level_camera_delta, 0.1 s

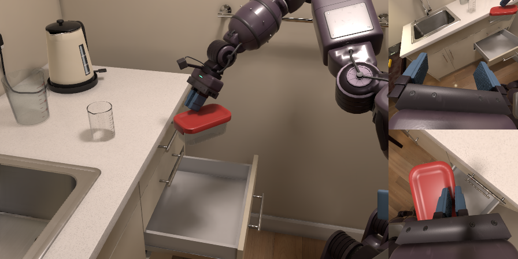R -7 557 1039, -49 81 -31, -56 -3 83, 11. L 285 382 428, -83 29 49, 57 41 71, 94. Camera 1536, 0 53 85, 100 0 0

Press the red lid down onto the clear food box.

R518549498500494499489 L500501500500500500500
